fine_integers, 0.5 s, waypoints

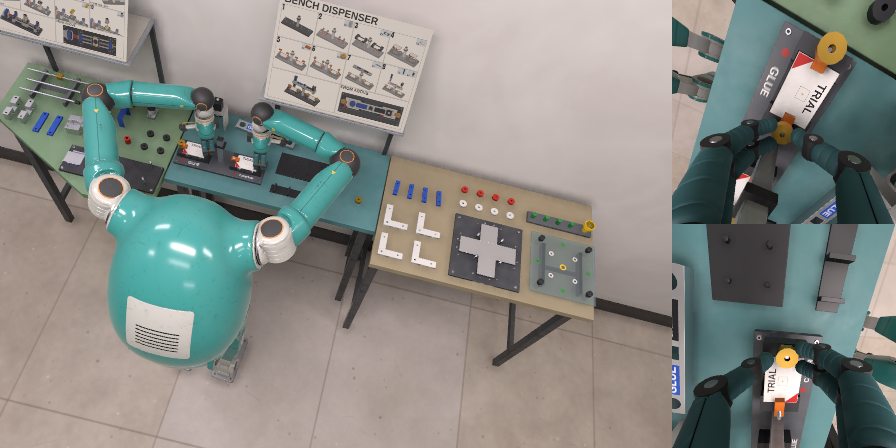R 470 -88 860, -5 -1 -100, -99 -16 5, 23, tips 0 -20 145, 12 20 146, -12 20 146. L 467 96 863, -5 -2 -100, 91 41 -5, 14, tips 0 16 144, 12 -15 145, -12 -15 146. Base. Camera -600 -367 2462, 49 -1 -87, 21 -97 13
46990,-8820,86023,23598,-20108,-537,2273,0,-1995,14512,1152,1981,14607,-1152,1994,14627,46737,9557,86259,-16917,-26154,687,1409,0,1596,14406,1151,-1521,14525,-1152,-1525,14556,0,0,0

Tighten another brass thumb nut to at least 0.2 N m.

46806,-8576,86028,30493,-4832,-134,2247,0,-1926,14503,1152,1876,14571,-1152,2032,14627,46692,9225,86272,-27912,-13367,375,21,0,459,13961,1151,-714,14259,-1151,-575,14270,-1,9,-1
